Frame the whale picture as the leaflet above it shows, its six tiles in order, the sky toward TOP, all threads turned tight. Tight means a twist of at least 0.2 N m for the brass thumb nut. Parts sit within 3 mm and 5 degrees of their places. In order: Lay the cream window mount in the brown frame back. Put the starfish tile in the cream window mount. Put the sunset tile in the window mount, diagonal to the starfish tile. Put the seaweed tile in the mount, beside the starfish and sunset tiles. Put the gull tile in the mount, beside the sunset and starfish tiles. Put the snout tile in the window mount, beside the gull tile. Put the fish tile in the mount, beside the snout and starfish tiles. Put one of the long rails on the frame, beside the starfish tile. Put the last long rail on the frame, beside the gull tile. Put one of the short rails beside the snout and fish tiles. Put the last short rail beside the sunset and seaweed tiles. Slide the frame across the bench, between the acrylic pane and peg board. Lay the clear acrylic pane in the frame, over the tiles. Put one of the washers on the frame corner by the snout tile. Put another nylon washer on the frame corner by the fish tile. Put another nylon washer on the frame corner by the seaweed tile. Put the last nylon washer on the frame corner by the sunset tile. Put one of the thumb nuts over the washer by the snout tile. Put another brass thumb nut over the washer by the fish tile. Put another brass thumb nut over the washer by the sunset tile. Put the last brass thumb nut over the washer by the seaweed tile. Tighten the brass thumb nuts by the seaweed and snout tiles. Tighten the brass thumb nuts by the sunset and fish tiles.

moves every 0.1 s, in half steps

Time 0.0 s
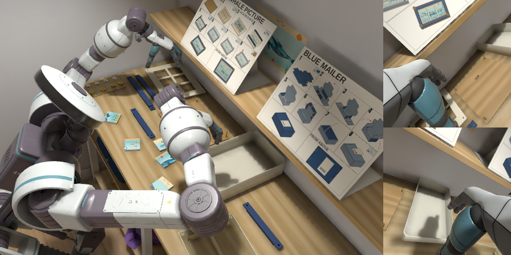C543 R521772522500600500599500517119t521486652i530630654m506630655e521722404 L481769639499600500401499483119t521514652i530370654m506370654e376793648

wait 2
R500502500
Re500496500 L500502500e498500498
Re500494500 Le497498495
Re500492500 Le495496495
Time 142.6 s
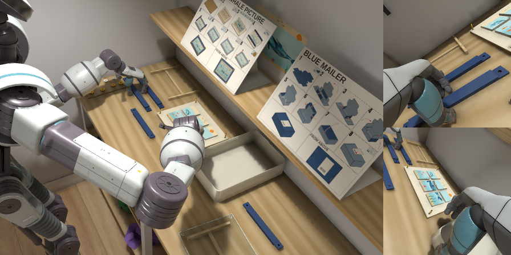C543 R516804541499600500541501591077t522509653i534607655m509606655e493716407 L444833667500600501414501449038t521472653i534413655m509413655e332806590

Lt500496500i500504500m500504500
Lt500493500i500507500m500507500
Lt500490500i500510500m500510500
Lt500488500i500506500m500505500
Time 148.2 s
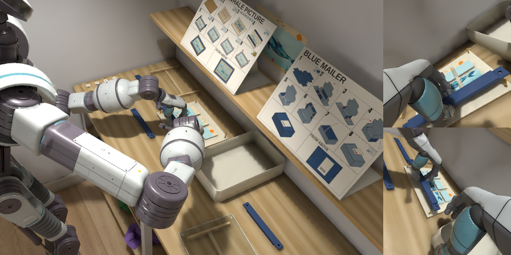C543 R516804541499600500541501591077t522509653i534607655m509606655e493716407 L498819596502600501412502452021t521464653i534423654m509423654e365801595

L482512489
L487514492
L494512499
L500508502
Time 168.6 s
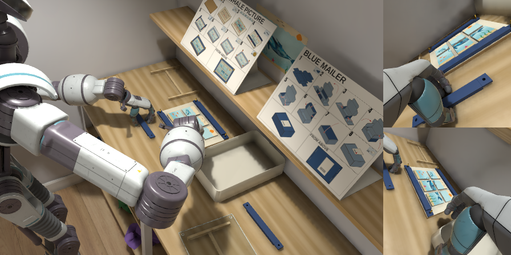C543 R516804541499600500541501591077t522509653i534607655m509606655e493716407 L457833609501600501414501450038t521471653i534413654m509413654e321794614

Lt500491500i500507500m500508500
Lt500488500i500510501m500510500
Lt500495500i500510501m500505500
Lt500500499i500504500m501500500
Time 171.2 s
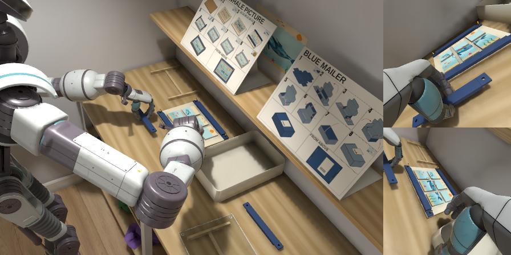C543 R516804541499600500541501591077t522509653i534607655m509606655e493716407 L458825610501600501414501449021t521463653i534421655m509422655e325793616

L558466530500508500500t501483495i498509497
L566464538500518500500
L568466538500530500500
L561476537500544498500
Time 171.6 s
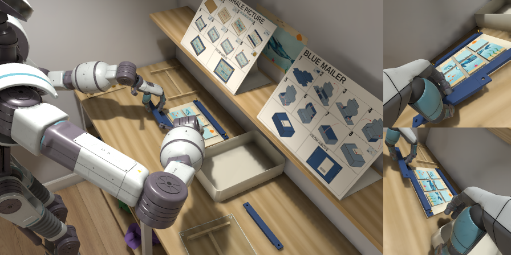C543 R516804541499600500541501591077t522509653i534607655m509606655e493716407 L473818618500600501408500461021t521463653i533422655m509422655e337789624

L553486532500556498500
L546496528500564498500
L544500526498568498500
L542506528498568498500
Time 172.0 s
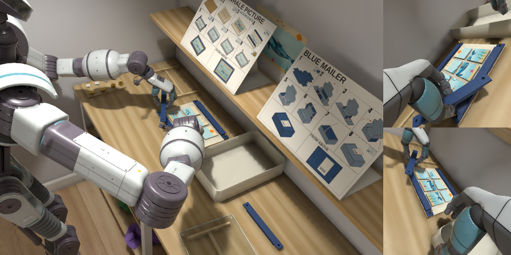C543 R516804541500600499541501591077t522509653i534607655m509606655e493716407 L483816624501600501400501505021t521463653i533422655m509422655e345778636

L542508528498568498500
L542508526498568500500
L542508526498568500500
L544510526498568500500
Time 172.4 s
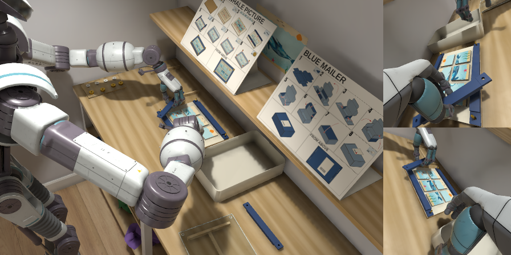C543 R516804541500600499541501591077t522509653i534607655m509606655e493716407 L492818629501600500414501552021t521463653i533422655m509422655e360769642

L543510524498566500500
L539504521498558500500
L531504518500548500500
L522504512500536500500
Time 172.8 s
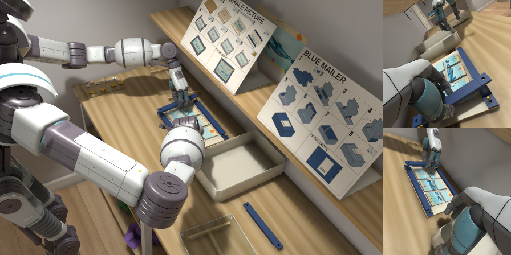C543 R516804541499600499541501591077t522509653i534607655m509606655e493716407 L500820634501600497444503583021t521463653i533422655m509422655e380763639

L513502508500524500500
L505500505502512500500
hold
hold
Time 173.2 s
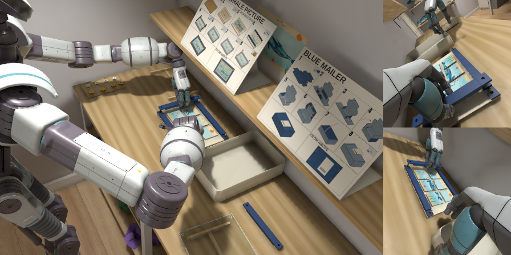C543 R516804541499600500541501591077t522509653i534607655m509606655e493716407 L502820635501600498454503589021t521463653i533422655m509422655e386760638

hold
L497506506
L494510511
L489514516500498500500
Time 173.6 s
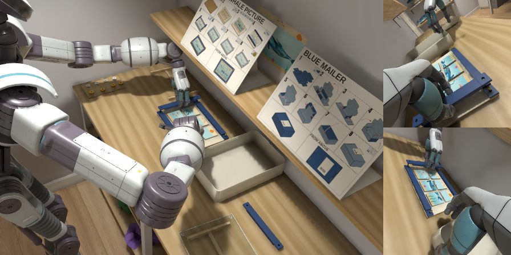C543 R516804541499600500541501591077t522509653i534607655m509606655e493716407 L502821636501600498454502589021t521463653i533422655m509422655e386760638

L489512516
L492514511t500483495m500509496
L499512504
L502510500
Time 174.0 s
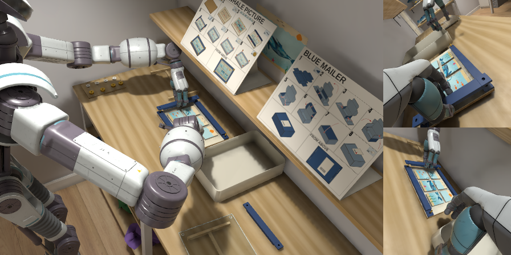C543 R516804541499600500541501591077t522509653i534607655m509606655e493716407 L500824638501600498453503588021t521463653i533422654m509422654e385761638

hold
L502502500
hold
L500502502
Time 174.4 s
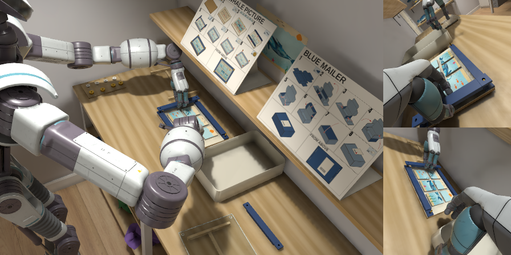C543 R516804541499600500541501591077t522509653i534607655m509606655e493716407 L500825639501600498453502588021t521463653i533422654m509422654e385761637

L498500502
L496500499
L496500497
L500502498
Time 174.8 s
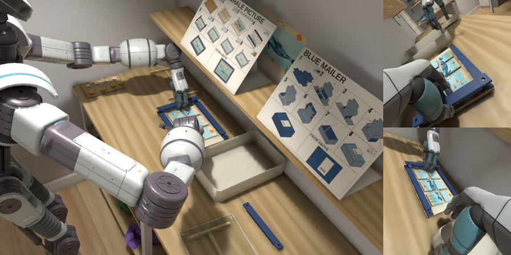C543 R516804541499600500541501591077t522509653i534607655m509606655e493716407 L500825639501600498453502588021t520463653i533422654m509422654e384761638

L502502498
hold
L502500502
L502504502
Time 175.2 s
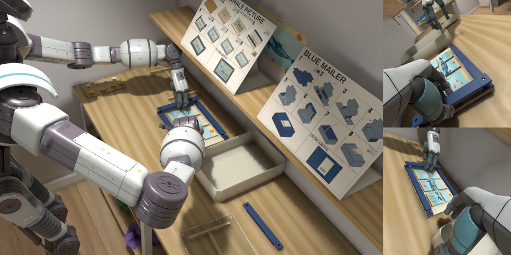C543 R516804541499600500541501591077t522509653i534607655m509606655e493716407 L500825639501600498453502588021t521463653i533422654m509422654e385761637

L500508500
hold
L498502500
hold
hold
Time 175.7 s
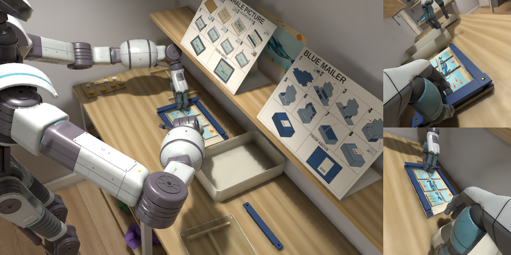C543 R516804541499600500541501591077t522509653i534607655m509606655e493716407 L500826638501600498453502588021t520463653i533422654m509422654e385762637

L500504502
L497508504
L497510504
L499510504t501487496i500506498m499507497
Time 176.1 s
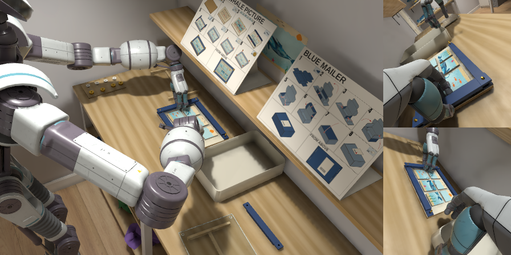C543 R516804541499600500541501591077t522509653i534607655m509606655e493716407 L500827639501600498453503588021t521463653i533422654m509422654e385762637

Lt500496499i500502499m500503499
Lt500501500i499500500m500501500
L498500502i499500500m501500500
Lt500501500i499500500m500499500
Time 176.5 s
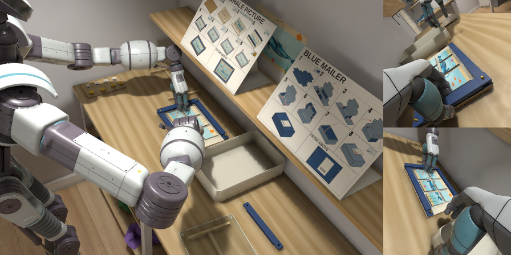C543 R516804541499600500541501591077t522509653i534607655m509606655e493716407 L500828639501600498453503588024t521464653i533420655m510420655e385762637

Lt500501500i500499500
L500500502t500503500i500498500m499498499
Lt500504500i500496500m500496499
hold
hold
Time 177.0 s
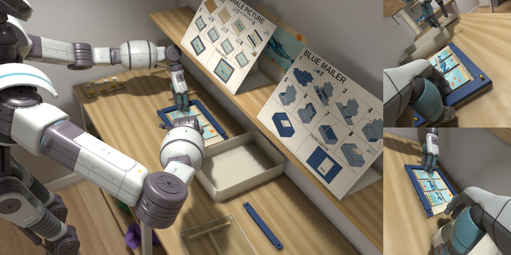C543 R516804541499600500541501591077t522509653i534607655m509606655e493716407 L500828639501600498453502588031t521468653i533416655m509416654e385762637

Lm500500501
L500494500m500501500
L500486500i501498499
L500474502i501500500
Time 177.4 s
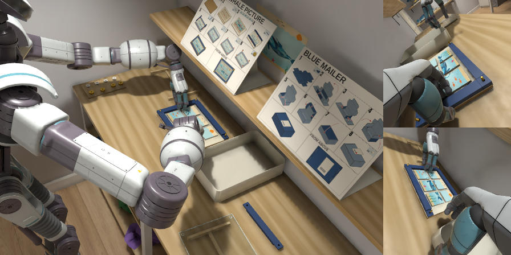C543 R516804541499600500541501591077t522509653i534607655m509606655e493716407 L500826639501600498453502588032t521468653i533415654m510416654e385762637

L498466502
L498464500m500499500
L500470500t501500500i500501500
L500484500
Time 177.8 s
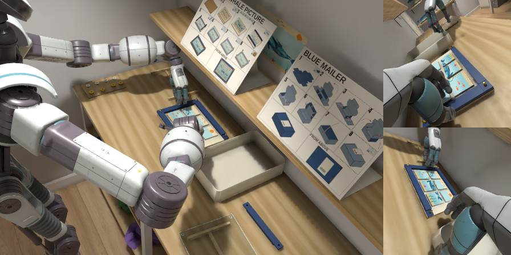C543 R516804541499600500541501591077t522509653i534607655m509606655e493716407 L499820639501600498453502588032t521468653i534416655m510416654e384760639

L500494500
hold
hold
R512498488500504500500t500501500m500498500
R529496473500508500500t500504500i500496500m500495500
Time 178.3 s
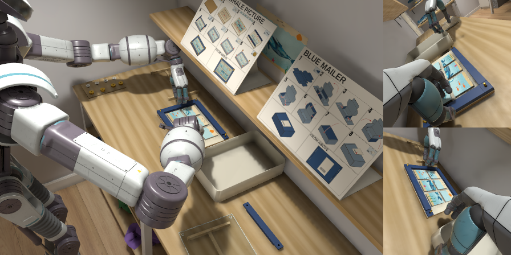C543 R516804541499600500541501591077t522509653i534607655m509606655e493716406 L500819639501600498453502588032t521468653i534416655m510416654e384760639

R553496452500514500500t500508500i500493500m500491500
R572496437500518498500t500511500i500490500m500489500
R586498424500522498500t500511500i500489500m500489500e479480458
R591500418502524500500t500510500i500489500m500493500e481478460
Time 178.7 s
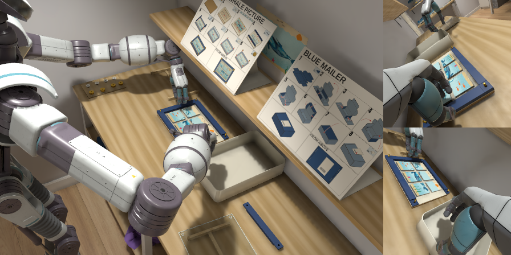C543 R531803527500600500553500585056t522519654i534597655m509594655e489713399 L499819639501600498453502588032t521468653i534416655m510416654e384760639

R594504417502524500500t500509500i500494500m500495500e480484464
R594510415500524498500t500502500i500494500m500496500e483492471
R596508417500526498500t500503500e486494477
R594512417500526498500t500502499i500497499m500498499e487496481
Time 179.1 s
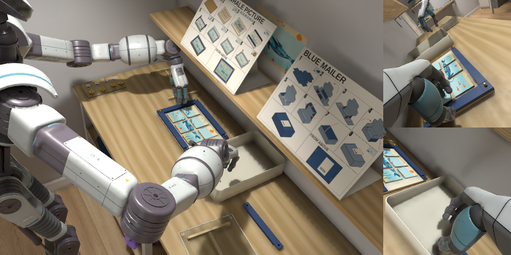C543 R551805509500600501567500574042t522526654i534588655m509588655e485711392 L499819639501600498453502588032t521468653i534416655m510416654e384760639

R593510419500524498500t500512497i500493498m500494498e490498486
R594512417498524498500t499502500i500500499m500499500e493498491
R587528420498524498500t500504500i500498500m500498500e498506500
R584542427501522496500t500495501i500503501m500503501e503514507
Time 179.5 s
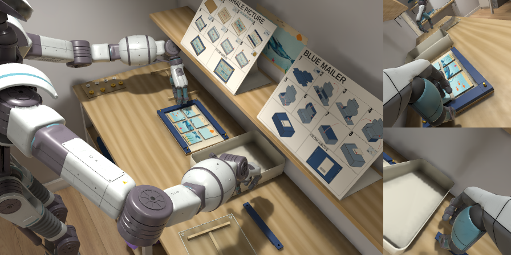C543 R570808492500600501579499561034t521531653i534585654m509585654e484711391 L499819639501600498453502588032t521468653i534416655m510416654e384760639

R569560439500518498500e507522516
R553572450498516498500e510528522
R535556472
R519540485498504498500
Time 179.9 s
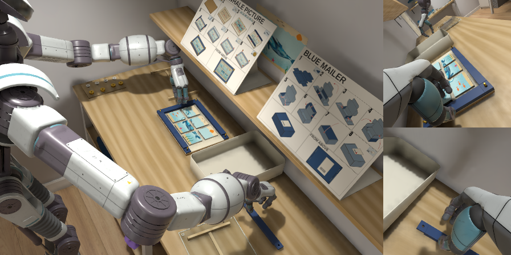C543 R583821481501600501586498552038t522529653i534587654m509587654e486715394 L500819639501600498453502588032t521468653i534416655m510416654e384760639

R505524495
R500510498500502498500
hold
R500500500
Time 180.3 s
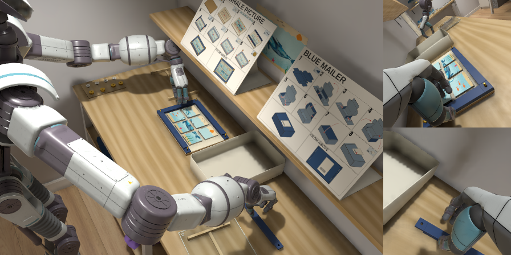C543 R583824480502600501586498551038t522528653i534587654m509587654e486717395 L500819639501600498453502588032t521468653i534416655m510416654e384760639

R500502500
R500512498
R499522494
R499532494
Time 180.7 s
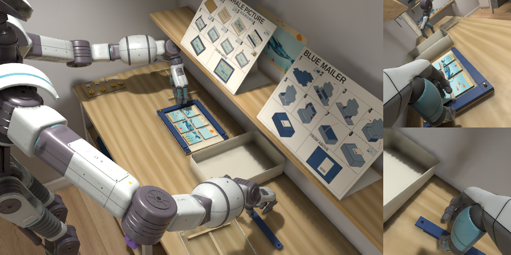C543 R583826480502600501586498551038t522528653i534587654m509587654e486718396 L499819639501600498453502588032t521468653i534416655m510416654e384760639

R499536494
R500530498
R500520500
hold
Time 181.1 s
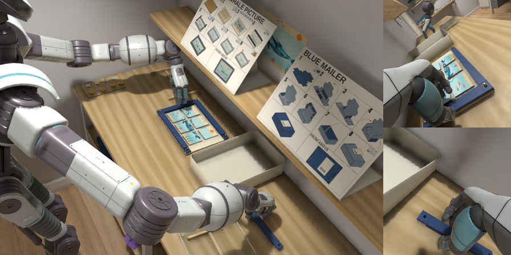C543 R583832479502600501586498551039t522528653i534587654m509587654e486721397 L500819639501600498453502588032t521468653i534416655m510416654e384760639

hold
hold
Rt500503500i500497500m500497500
Rt500507500i500493500m500493500
Rt500510500i500490500m500490500
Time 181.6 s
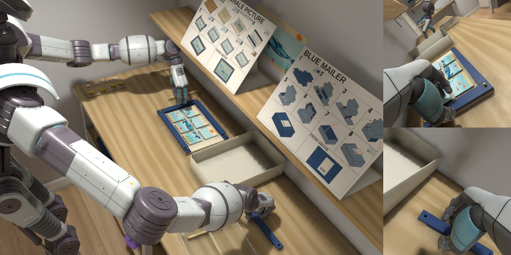C543 R583832479502600501586498551037t522529653i534585655m509586654e486721397 L499819639501600498453502588032t521468653i534416655m510416654e384760639

Rt500511500i500493500m500490500
Rt500505500i500495500m500495500
Rt500502499i500498499m500499499
Rt501511497i499494498m500495497
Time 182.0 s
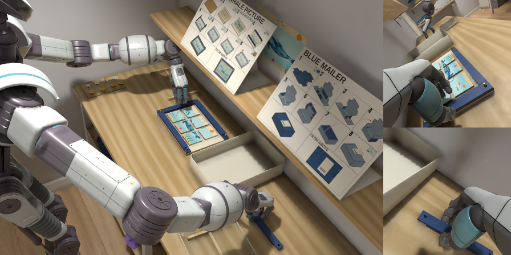C543 R583832479502600501586498551023t521535654i534578655m509578655e486721397 L499819639501600498453502588032t521468653i534416655m510416654e384760639

Rt502520494i498490497m500491496
Rt502523493i498490497m500490496
Rt502523493i499488497m499489496
hold
